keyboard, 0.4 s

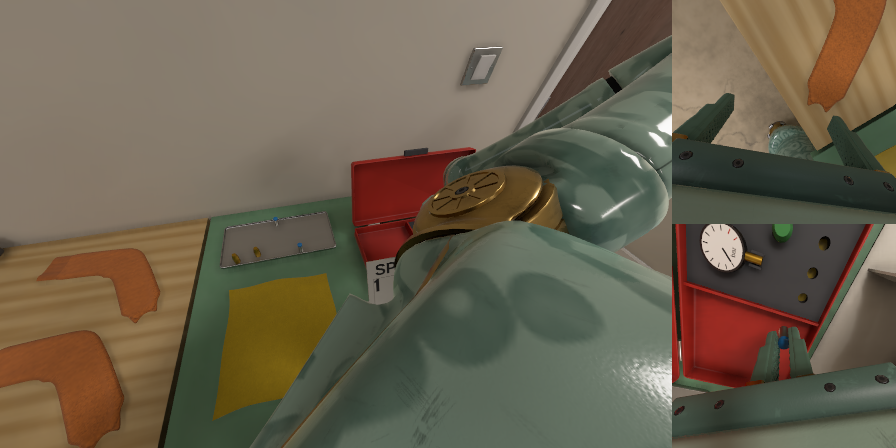R 252 468 356, 0 100 -1, 69 0 -72, 12. L -464 411 -88, -22 97 14, 54 0 84, 110. Base. Head -57 48. Camera 1360, 0 74 67, 100 0 0

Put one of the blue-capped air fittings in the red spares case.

R> d31 f31 s6 e1 x12
